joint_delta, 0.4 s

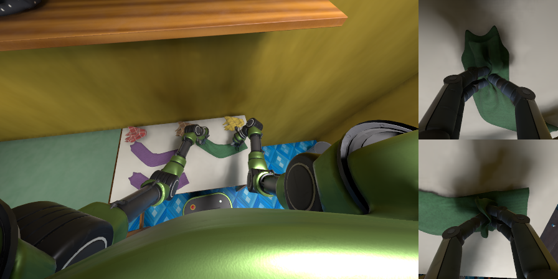R joints 19 7 75 36 -100 65, 472 -286 29, 0 0 -100, 12 -99 0, 0, tips 0 -9 145, 12 5 147, -12 4 146. L joints -27 19 60 28 -47 134, 548 -58 28, -1 0 -100, 51 -86 -1, 0, tips 0 8 143, 12 -7 145, -12 -5 145. Torso joints 740. Base. Head -11 63. Camera 96 -14 945, 44 -9 -89, -19 -98 0

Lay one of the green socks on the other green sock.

R499500495500505497500t500522488i500481490m500482491 L501502492503506494500t500481489i500516492m500515493 B500500500 E500500
